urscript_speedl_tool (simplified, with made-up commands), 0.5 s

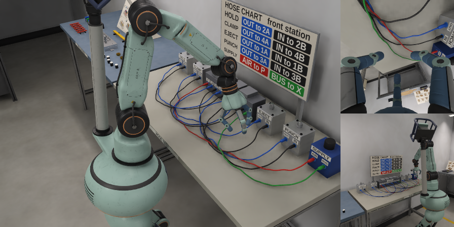R 219 834 1111, 24 93 -27, 90 -32 -31, 67, tips 0 -41 143, 36 21 144, -36 21 143. Base. Camera 1004, -4 56 83, 100 7 0

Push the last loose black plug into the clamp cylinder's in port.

halt
